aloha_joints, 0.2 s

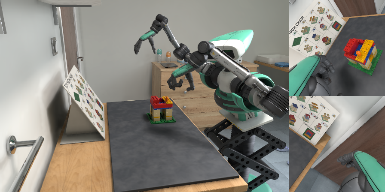R joints 142 54 -76 88 -92 102 -147, 541 -278 310, 0 -1 -100, 100 0 0, 96, tips 15 -12 123, 21 106 124, 4 106 125, -13 107 122, -28 104 102. L joints 134 70 -78 113 105 -87 18, 474 224 201, -4 2 -100, -86 51 4, 31, tips 16 -15 108, 16 -79 109, 7 -43 74, -10 -40 64, -21 -39 59. Torso joints 124. Base. Camera 804 1152 513, -16 -93 -32, -98 18 -1
[2.339, 1.227, -1.360, 1.978, 1.825, -1.512, 0.315, 0.32, 0.016, -0.015, 0.108, 0.016, -0.079, 0.109, 0.007, -0.043, 0.074, -0.010, -0.040, 0.064, -0.021, -0.039, 0.059, 2.470, 0.950, -1.327, 1.531, -1.607, 1.778, -2.574, 1.00, 0.015, -0.012, 0.123, 0.021, 0.106, 0.124, 0.004, 0.106, 0.125, -0.013, 0.107, 0.122, -0.028, 0.104, 0.102, 0.124, 0.000, 0.000, 0.000]

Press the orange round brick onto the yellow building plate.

[2.344, 1.349, -1.307, 1.960, 1.869, -1.567, 0.191, 0.33, 0.016, -0.015, 0.108, 0.015, -0.079, 0.109, 0.007, -0.043, 0.074, -0.010, -0.040, 0.066, -0.022, -0.039, 0.059, 2.470, 0.950, -1.327, 1.532, -1.607, 1.778, -2.574, 1.00, 0.015, -0.012, 0.123, 0.021, 0.106, 0.124, 0.004, 0.106, 0.125, -0.013, 0.107, 0.122, -0.028, 0.104, 0.102, 0.124, 0.000, 0.000, 0.000]
